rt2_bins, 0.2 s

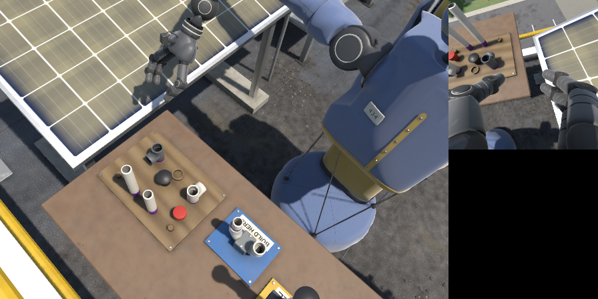R 627 -514 126, 66 8 -75, -9 -98 -18, 72, tips 0 -48 176, 15 47 178, -15 47 178. Base. Camera 946 71 939, -36 -33 -87, -77 63 8

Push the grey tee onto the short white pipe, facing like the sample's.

0 130 130 124 132 127 130 133 128 128 128 128 128 128 128 128 128 128 128 128
